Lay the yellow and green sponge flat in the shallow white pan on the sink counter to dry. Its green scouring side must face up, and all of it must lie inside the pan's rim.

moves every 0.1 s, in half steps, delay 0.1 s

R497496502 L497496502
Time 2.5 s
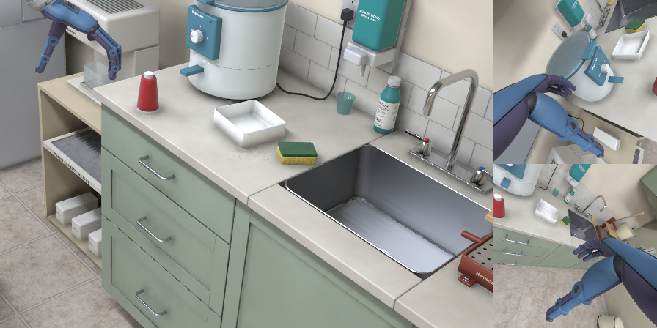C532 R433654577500600500599500515116t515473639i523611642m506611642r489611637e319598489 L450653718500600500401500485116t515527639i523389642m506389642r489389637e369648813

R496504495500498497500t500503501i500496500m500496500r500496500
R496518485501494492500t500506502i500493500m500493500r500493500
R496528478504492489500t500509502i500490500m500490500r500490500
R496532475505492486500t500509501i500495500m500495500r500495500
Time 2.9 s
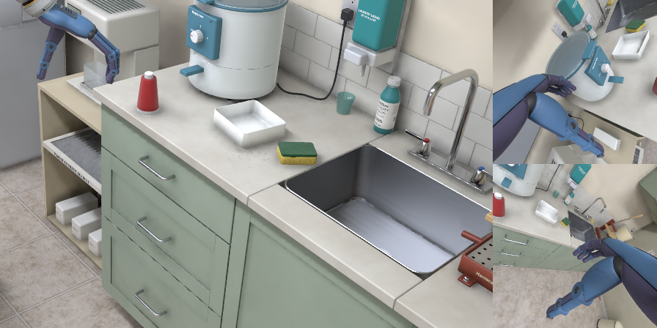C532 R433657575504600501598496518113t515477640i523605642m506606642r489606637e318603487 L450652718500600500401500485116t515527639i523389642m506389642r489389637e369648813

R497532474503490488500i500495500m500495500r500495500
R496534475503490488500t500503501i500498500m500499500r500496500
R498530481503492488500t500507502i500494500m500496500e511670476
R504524489503494490500t499500500i500498500e530680489 L498498501e502502499
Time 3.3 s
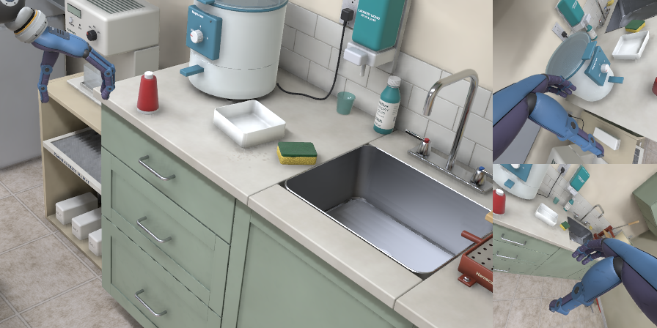C532 R433665570513599505596486524100t515485641i523599642m506600642r490599637e315629478 L450652718500600500401500485116t515527639i523389642m506389642r489389637e369648813

R509520495501494492500t500503500m500499500e534658504 Le502502499
R508522494499494493500t500496499m500499500e524634511
R507518492501494492500e510604513
R507518492502494493500e505582513 L495496504
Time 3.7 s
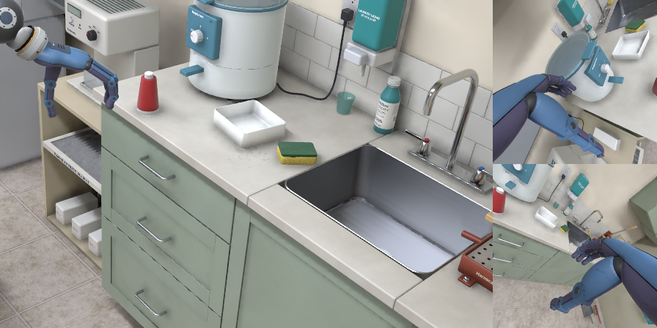C532 R436670568519598507594480528096t515487642i523597642m506598642r490598637e321666478 L450653718500600500401500485116t515527639i523389642m506389642r489389637e369648813

R507520492502494493500e499566511
R519524495503492488500
R545540503504486479500
R564544511504480479500
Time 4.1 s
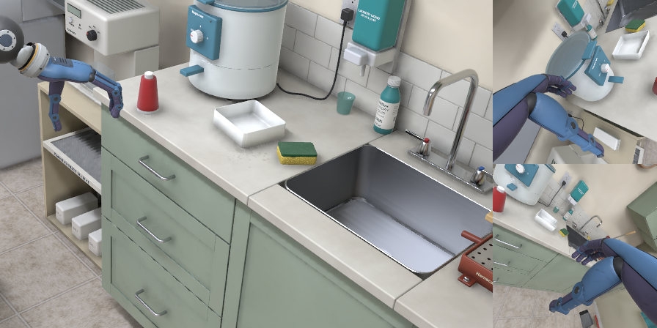C532 R441676567526596511590472533098t515485641i523597642m506598642r490598637e321682481 L450652718500600500401500485116t515527639i523389642m506389642r489389637e369648814

R565534518499480486500e523502507
R557520521494482492500e534472501
R554516521491482495500e553510519
R561516526491480495500e578568548
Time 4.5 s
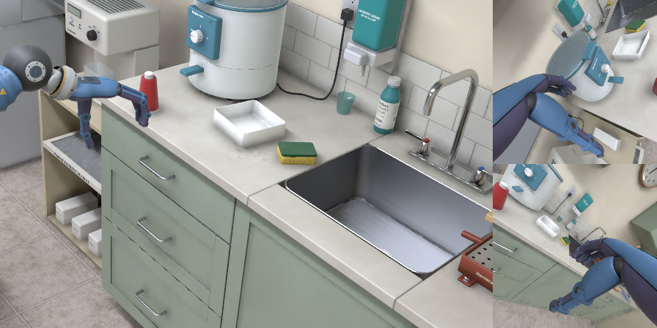C532 R455683571533594513581465546098t515485641i523597642m506597642r490598637e326685483 L450652718500600500401500485116t515527639i523389642m506389642r489389637e369648814

R573516534489476493500e591580561
R582514540487474493500e599558565
R589514545485472494500e601546568
R591510551487470493500 L496496501
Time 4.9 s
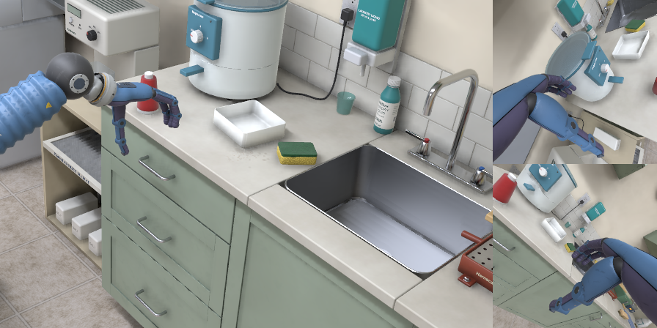C532 R471688578534593511570467563098t515485641i523597642m506597642r490598637e343698494 L450653718500600500401500485116t515527639i523389642m506389642r489389637e369648813

R592508552485470491500
R592506552484470492500
R590506554484470492500 L497496502
R590506554485470491500
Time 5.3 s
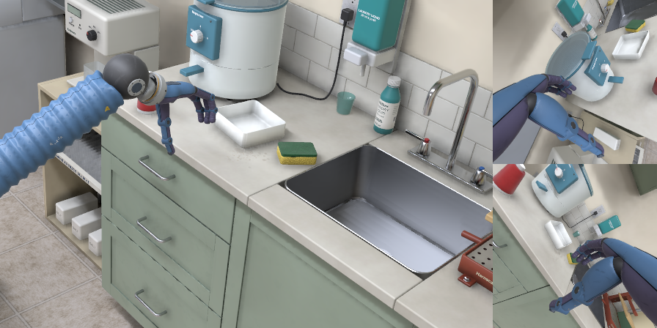C532 R492691589536593509552472581098t515485641i523597642m506597642r490598637e365703510 L450653718500600500401500485116t515527639i523389642m506389642r489389637e369648813

R591506551485470491500
R592506552485470491500
R590506554484472492500
R590506554484472492500
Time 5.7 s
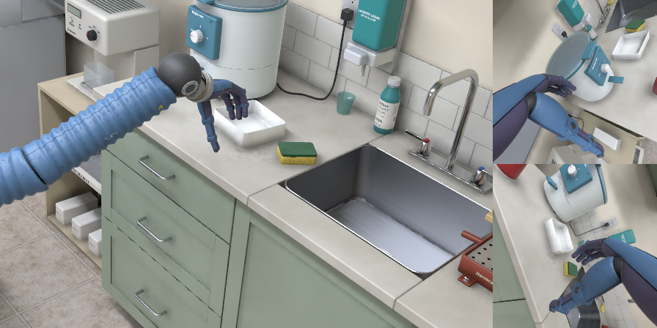C532 R512693600539592508531479593098t515485641i523597642m506597642r490598637e384701528 L450653718500600500401500485116t515527639i523389642m506389642r489389637e369648813

R591506551484470492500
R591508551484470492500
R591508551485470491500
R588510551485472491500
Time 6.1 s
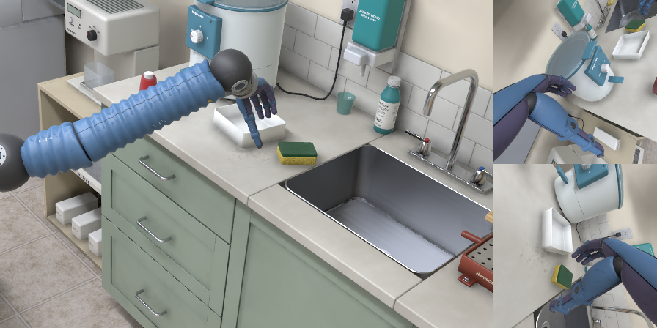C532 R533696611542591507508489599098t515485641i523597642m506597642r490598637e401693549 L450653718500600500401500485116t515527639i523389642m506389642r489389637e369648813

R584512549485474494500
R569512540488478494500
R548510529491484495500
R525508513493490495500
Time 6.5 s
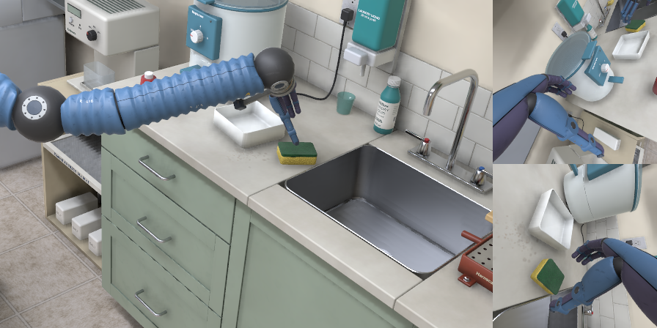C532 R550699621544590507489498599098t515485641i523597642m506597642r490598637e414678573 L450653718500600500401500485116t515527639i523389642m506389642r489389637e369648813

R509500505
R499498498
hold
hold
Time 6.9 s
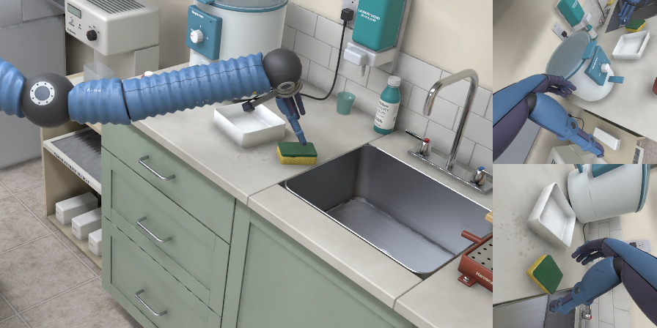C532 R552700622545589507486500599098t515485641i523597642m506597642r490598637e416673580 L450653718500600500401500485116t515527639i523389642m506389642r489389637e369648813

hold
R496494501
R494492499
R493492498
hold
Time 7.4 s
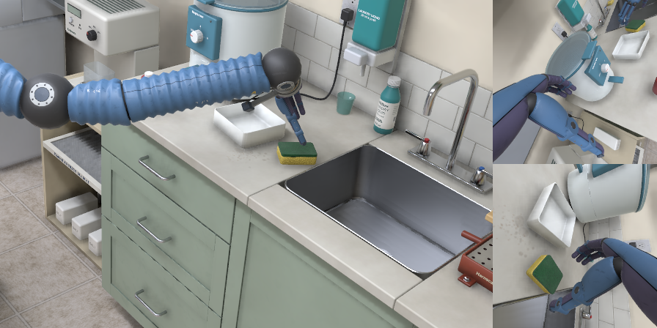C532 R552700622545589507486500599098t515485641i523597642m506597642r490598637e416673579 L450653718500600500401500485116t515527639i523389642m506389642r489389637e369648813

R494494499
hold
hold
R501524502t500503500i500497500m500497500r500497500
R504550502t500504503i500493500m500493500r500493500
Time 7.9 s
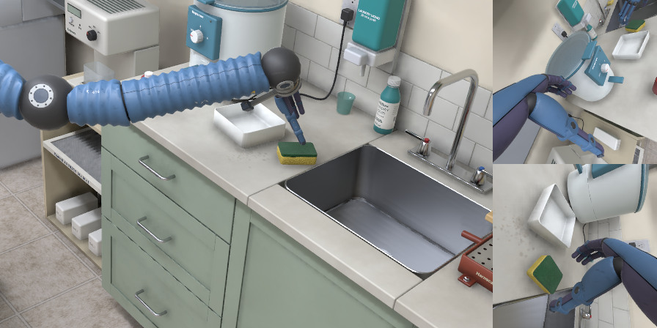C532 R552699622545589507486500599098t515485641i523597642m506597642r490598637e416674579 L450653718500600500401500485116t515527639i523389642m506389642r489389637e369648813

R502564503t500509500i500490500m500490500r500490500
R501556502t500510500i500489500m500489500r500489500
R497540500t500511499i500490500m500489500r500489500
R496522498i500490500m500489500r500489500
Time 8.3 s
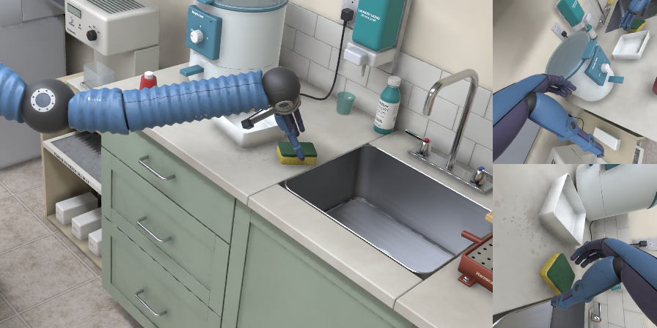C532 R553712622545589507486500599078t515494643i523587642m506587642r490588637e416678581 L450653718500600500401500485116t515527639i523389642m506389642r489389637e369648813

R494510499i500490500m500490500r500490500
R496500501t500506499i500495500m500495500r500495500
Rt500505500i500496500m500497500r500497500
Rt500508501m500498500
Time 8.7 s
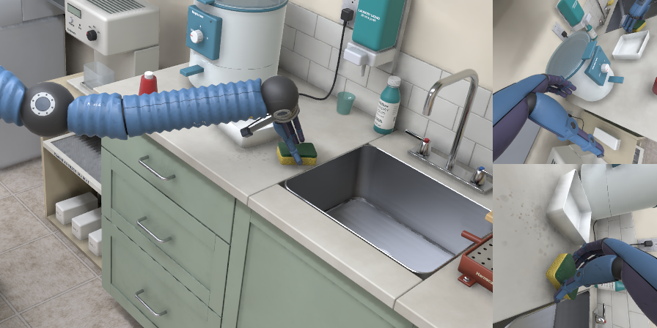C532 R553716622545589507486500599062t515499643i523576642m506576642r490576637e416680582 L450652718500600500401500485116t515527639i523389642m506389642r489389637e369648813

Rt500504501
R496492501t500505501
R496478501t500502501r500498500
R496462501t500502500r500494500
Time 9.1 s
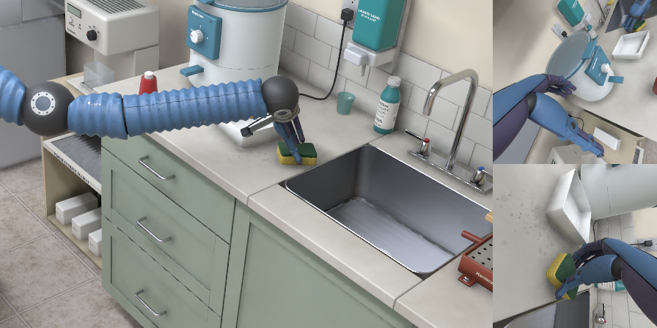C532 R553715622545589507486500599055t515504644i523575642m506574642r490575637e416679582 L450653718500600500401500485116t515527639i523389642m506389642r489389637e369648813

R492444503
R489436506e507466505
R486444508i500498500e507472502
R489460509m500499500e505480506
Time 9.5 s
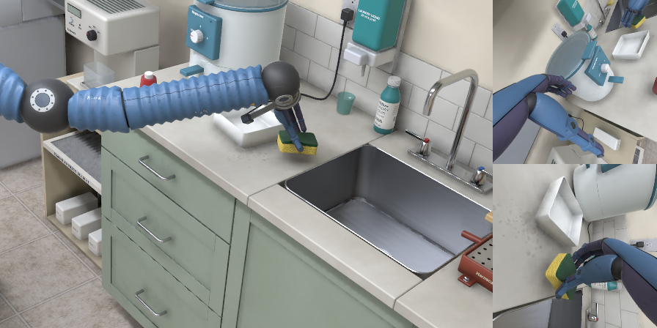C532 R553706623545589506486500599054t515505644i523575642m506574642r490569637e416676580 L450653718500600500401500485116t515527639i523389642m506389642r489389637e369648813

R492482506r500499500
Rt500502501
Rt500502500
hold
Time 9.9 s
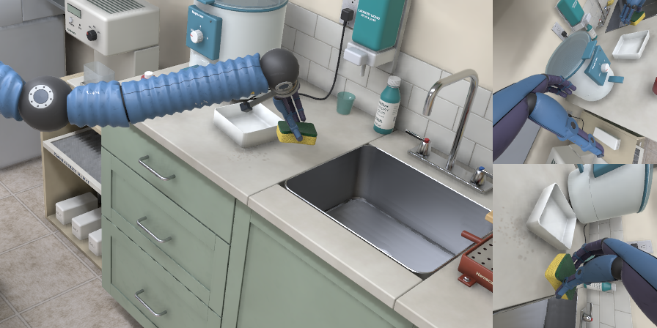C532 R551701624545589506486500599054t515505644i523574643m506574642r490568637e416675579 L450653718500600500401500485116t515527639i523389642m506389642r489389637e369648813

R492494503500502500500
R484488512500506500500i500498499m500498499
R471482525500512500500t500501500r500499500
R452476543500520500500m500498500
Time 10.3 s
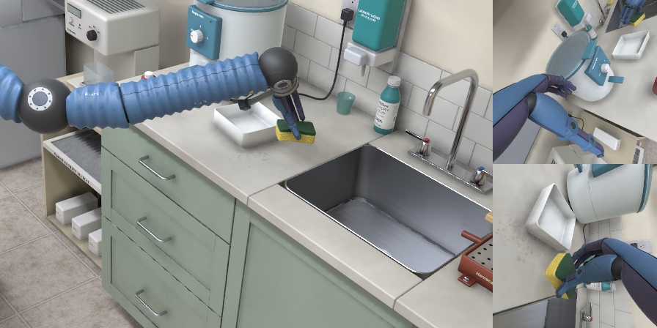C532 R550700625545589506488500599052t515507644i523574642m506574642r490568637e415676577 L450653718500600500401500485116t515527639i523389642m506389642r489389637e369648813

R437476559500526500500i500498500
R430482570500532500500
R427492575500532500500t500502500
R429502571500530500500
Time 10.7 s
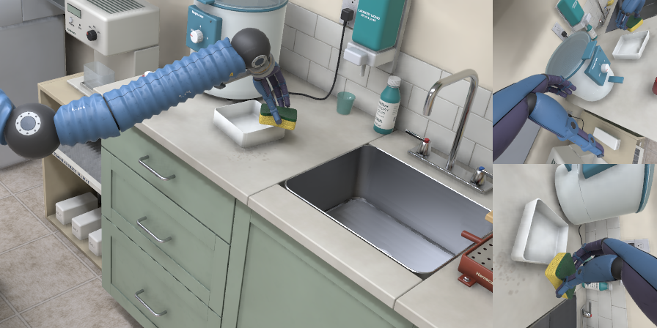C532 R539697636546589496507501600051t515507644i523573642m506572642r490567637e410687568 L450653718500600500401500485116t515527639i523389642m506389642r489389637e369648813

R437508562503528500500
R453508544503520500500m500499500r500499500
R469504529501512502500
R484500512500506500500
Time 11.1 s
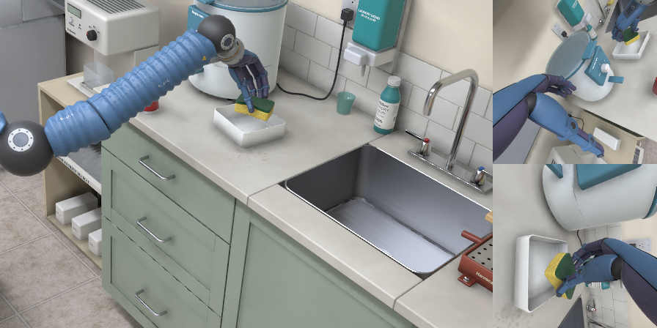C532 R526698648544589488526500596049t515508644i523573642m506572642r490567637e407695565 L450653718500600500401500485116t515527639i523389642m506389642r489389637e369648813

R494498505
hold
hold
hold
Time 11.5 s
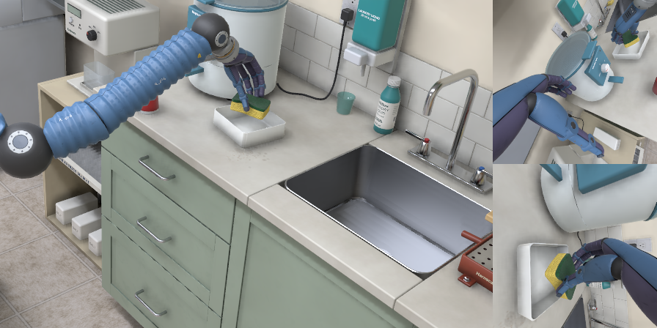C532 R524699650544589487529500596049t515508644i523573642m506572642r490566637e407696565 L450653718500600500401500485116t515527639i523389642m506389642r489389637e369648813

hold
hold
R500498500
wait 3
R497508500
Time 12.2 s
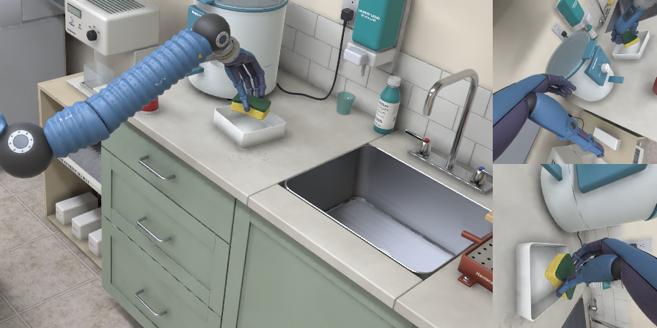C532 R524699650544589487529500596049t515508644i523573642m506572642r490566637e407696566 L450653718500600500401500485116t515527639i523389642m506389642r489389637e369648813

R497524500
R499540498
R499548498
R497544500
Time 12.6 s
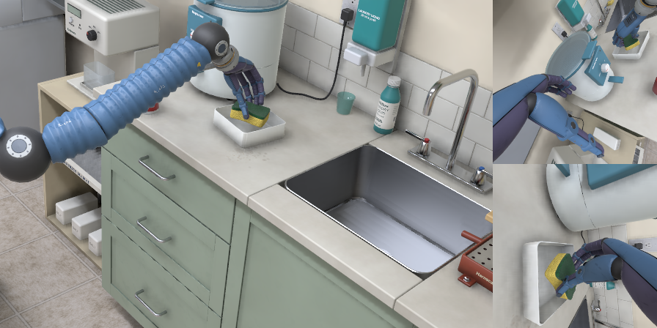C532 R524706650544589487529500596049t515508644i523573642m506572642r490566637e406698565 L450653718500600500401500485116t515527639i523389642m506389642r489389637e369648813

R497532500
R497520500
R497518500
hold
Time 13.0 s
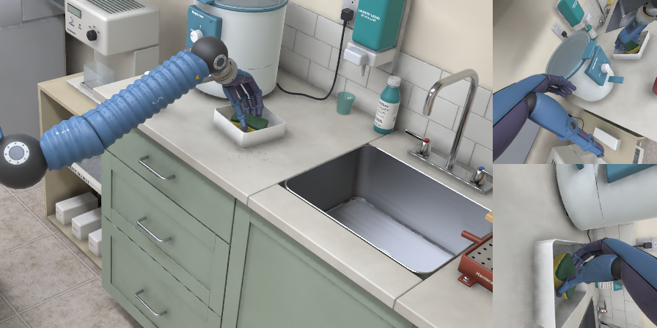C532 R524713650544589487529500596049t515508644i523573642m506572642r490566637e404702565 L450653718500600500401500485116t515527639i523389642m506389642r489389637e369648813

R498500501
hold
hold
R496496495t499500500
R495496491t500497500i500502500m500503500r500505501
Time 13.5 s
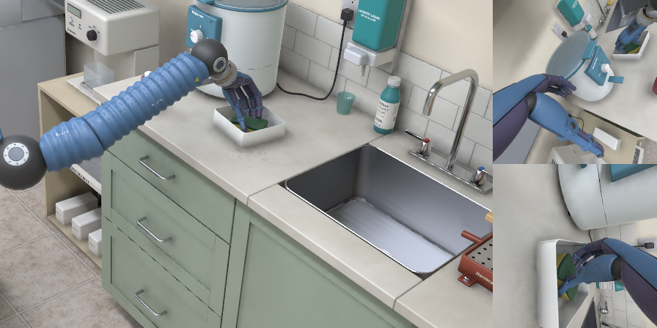C532 R524714650544589487529500596049t515508644i523573642m506572642r490566637e403703565 L450653718500600500401500485116t515527639i523389642m506389642r489389637e369648813

R495496491t500492499i500509500m500509500r500513501
R497492492t500490498i500513500m500513499r500513500
R496482495t500491498i500511500m500512499r500513500
R497468500m500506500r500510499
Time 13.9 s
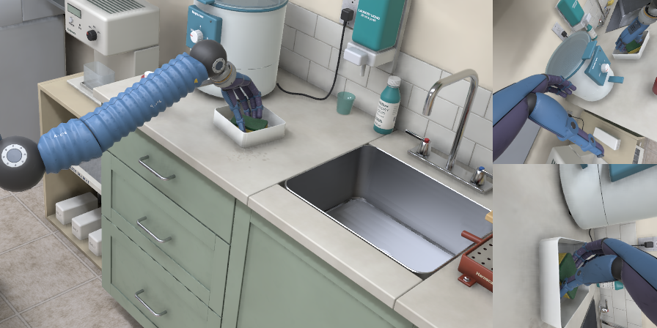C532 R524714648544589487529500596065t515501643i523581642m506580642r490577638e403703564 L450653718500600500401500485116t515527639i523389642m506389642r489389637e369648813

R498450501i500502500e515474506
R495434504t500499500
R480418500
R466408499
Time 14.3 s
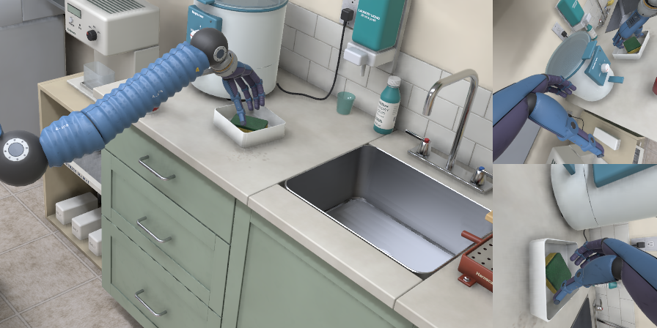C532 R524705648544589487529500596075t515496642i523587642m506587642r490587637e405698563 L450653718500600500401500485116t515527639i523389642m506389642r489389637e369648813

R456412496
R452422497
R460442498
R473460498
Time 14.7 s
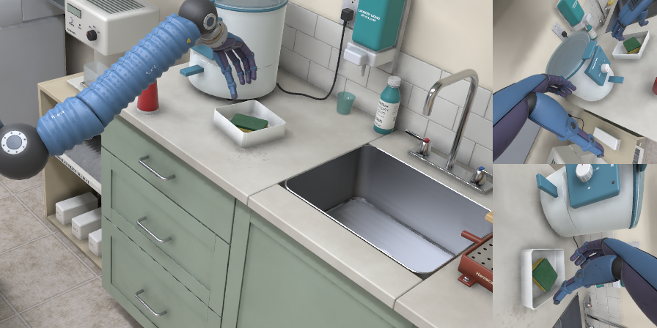C532 R515687648544589487529500596075t515496642i523587642m506586642r490587637e406693560 L450652718500600500401500485116t515527639i523389642m506389642r489389637e369648813

R486478498
hold
hold
R498498501
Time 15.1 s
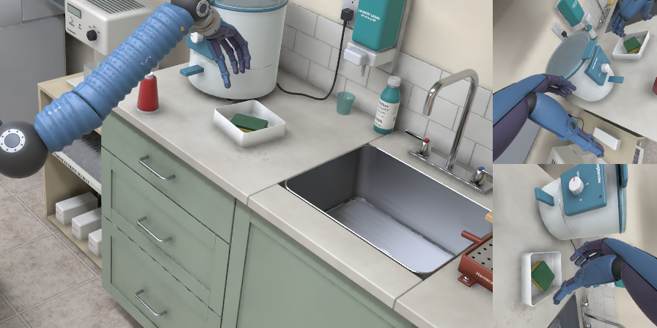C532 R512682647544589487529500596075t515496642i523587642m506586642r490587637e406691559 L450653718500600500401500485116t515527639i523389642m506389642r489389637e369648813

hold
hold
hold
hold
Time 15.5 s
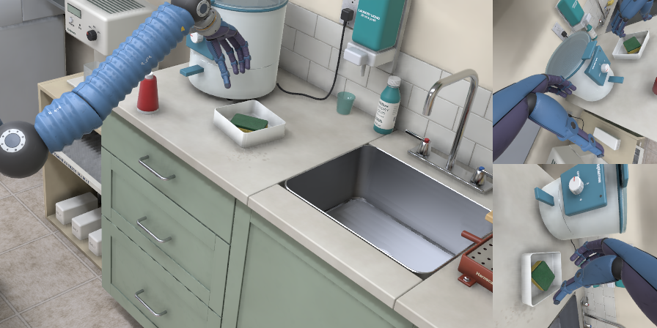C532 R512682648544589487529500596075t515496642i523587642m506586642r490587637e406691559 L450653718500600500401500485116t515527639i523389642m506389642r489389637e369648813

hold
R497496500
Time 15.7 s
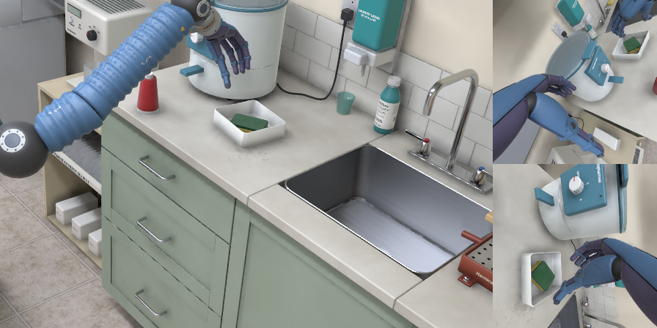C532 R512682648544589487529500596075t515496642i523587642m506586642r490587637e406691559 L450653718500600500401500485116t515527639i523389642m506389642r489389637e369648813

done
